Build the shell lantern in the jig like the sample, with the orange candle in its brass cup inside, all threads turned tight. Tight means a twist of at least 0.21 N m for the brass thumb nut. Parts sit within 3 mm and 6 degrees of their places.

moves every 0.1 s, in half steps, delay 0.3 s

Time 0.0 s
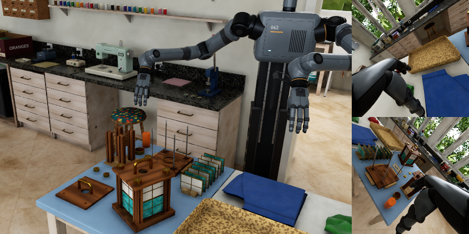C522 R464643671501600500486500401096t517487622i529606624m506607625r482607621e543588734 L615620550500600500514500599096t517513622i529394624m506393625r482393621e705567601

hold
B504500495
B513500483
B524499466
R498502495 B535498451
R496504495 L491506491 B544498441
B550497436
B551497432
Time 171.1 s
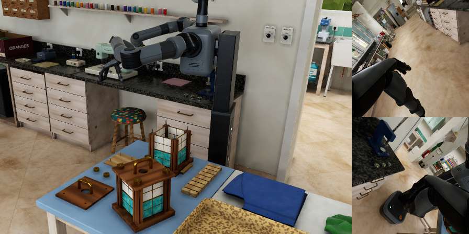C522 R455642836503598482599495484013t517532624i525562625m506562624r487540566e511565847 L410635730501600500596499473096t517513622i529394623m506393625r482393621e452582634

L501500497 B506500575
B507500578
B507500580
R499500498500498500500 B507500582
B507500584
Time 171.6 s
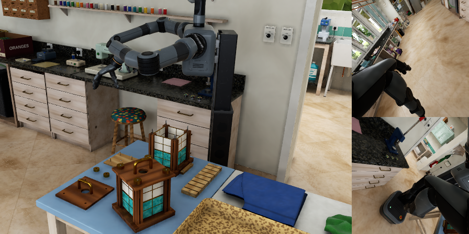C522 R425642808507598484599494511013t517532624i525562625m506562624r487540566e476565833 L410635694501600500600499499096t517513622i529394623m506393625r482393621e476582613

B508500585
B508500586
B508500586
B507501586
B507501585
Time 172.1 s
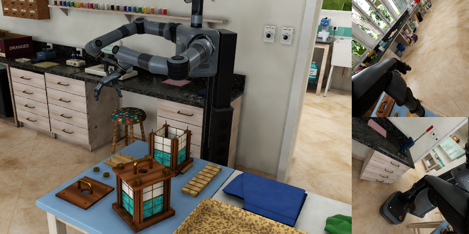C522 R401642767512598487591494541013t517532624i525562625m506562624r487540566e441566806 L421635653501600501596499529096t517513622i529394623m506393625r482393621e509582597

B507501583
B507501581
B507500578
B507500575
B507500573
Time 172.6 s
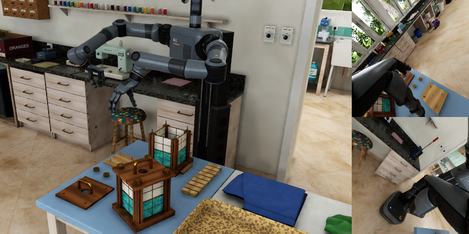C522 R390642718516598491573494568013t517532624i525562625m506562624r487540566e416566769 L446635617501600501581499558096t517513622i529394623m506393625r482393621e547582591

B506500570
R501498502 B506500566
B505500561
B505500556
B505500551
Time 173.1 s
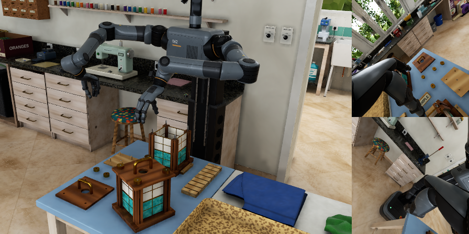C522 R394642675518598496551494586013t517532624i525562625m506562624r487540566e405566730 L476635593501600501562499579096t517513622i529394623m506393625r482393621e580582597

R499500503 B504500546
L498500501 B503500541
B503500535
L499498503 B503500529
R499500503500502500500 B503500524
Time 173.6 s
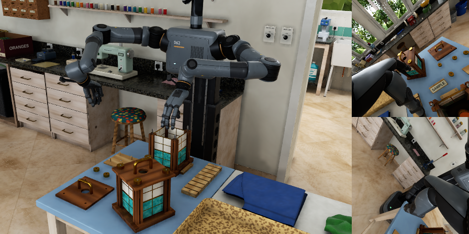C522 R405642644518598500532494595013t517532624i525562625m506562624r487540566e404565701 L502635581500600501544499590096t517513622i529394623m506393625r482393621e603582607

B502500518
L496500500 B501500511
R499500503 B500500505
hold
hold
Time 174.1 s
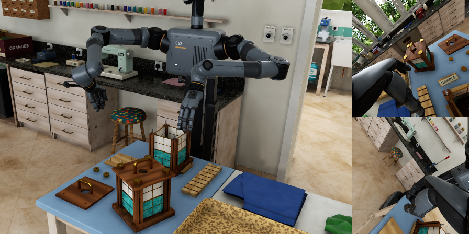C522 R413642630518598502522494597013t517532624i525562625m506562624r487540566e405565686 L516635578500600501534499594096t517513622i529394623m506393625r482393621e614582614

hold
L502500499
hold
hold
hold
